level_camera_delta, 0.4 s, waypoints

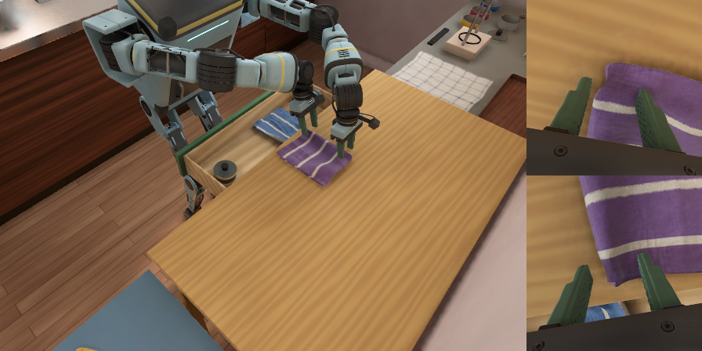R 173 844 900, 25 94 -23, -67 0 -74, 47. L 284 846 796, 14 99 -9, -68 3 -73, 46. Base. Camera 1745, 1 78 63, 100 -1 0

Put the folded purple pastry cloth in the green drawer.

R500523501500500500500 L500523500500500500500
